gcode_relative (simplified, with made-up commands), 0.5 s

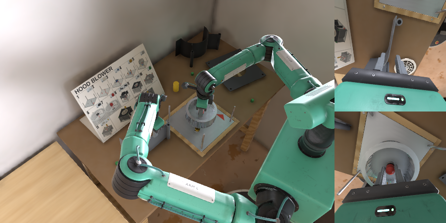R 502 -188 97, 0 0 -100, 37 -93 0, 25. L 607 65 154, -1 -1 -100, -98 19 1, 30. Base. Camera 171 607 1277, 32 -48 -81, -84 -55 0

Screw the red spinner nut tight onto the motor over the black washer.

T1 G91 G1 X-0.3 Y0.3 Z-0.1 A0.0 B0.5 C-57.1 S0.0
